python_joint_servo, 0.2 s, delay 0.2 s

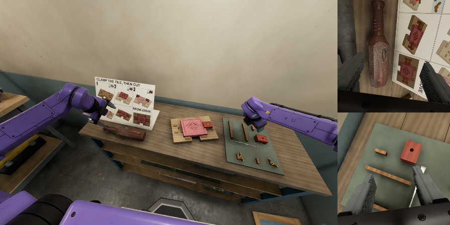R joints 116 53 50 97 39 97 81, 573 -415 138, 23 -53 -82, -92 -40 0, 63. L joints 143 91 46 124 53 95 83, 470 382 205, 39 1 -92, 90 -21 38, 94. Torso joints 793. Base. Camera 129 11 649, 67 10 -73, 14 -99 0
right.servo_j([2.021, 0.933, 0.875, 1.687, 0.686, 1.690, 1.422])
right.gripper.move(0.063)
left.servo_j([2.503, 1.588, 0.795, 2.157, 0.919, 1.654, 1.455])
left.gripper.move(0.094)
torso.move(0.793)
base.move(0.000, 0.000, 0.000)

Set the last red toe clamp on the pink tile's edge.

right.servo_j([1.969, 0.913, 0.860, 1.487, 0.736, 1.793, 1.517])
